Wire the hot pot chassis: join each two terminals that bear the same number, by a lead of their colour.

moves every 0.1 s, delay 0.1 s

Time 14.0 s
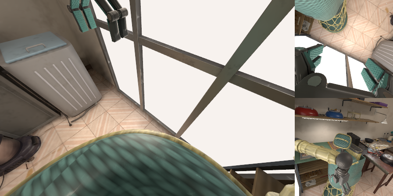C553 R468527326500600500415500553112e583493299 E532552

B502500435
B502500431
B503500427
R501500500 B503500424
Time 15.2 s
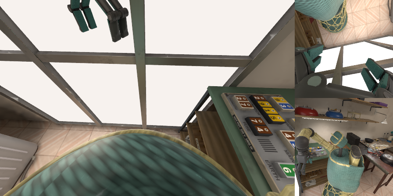C553 R469527326500600500415500553112e584493300 E532552

B502500420
B503500423
B503500426
B502500428
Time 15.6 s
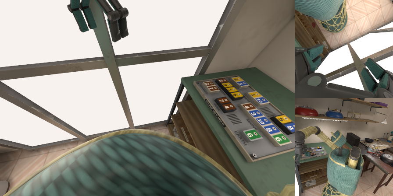C553 R469527326500600500415500553112e584493300 E532552

B502500432
B502500436
B502500441
R499500500 B502500446
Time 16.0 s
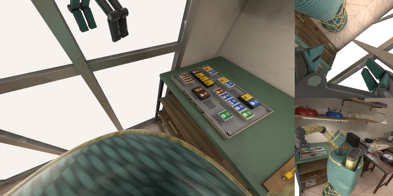C553 R469527326500600500415500553112e585493298 E532552

B502500451
B502500456
B501500462
B501500468
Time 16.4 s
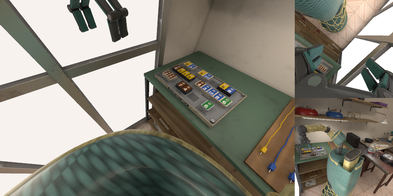C553 R468527326500600500415500553112e583493300 E532552

B501500475
R499500500 B501500481
B501500487
B500500493
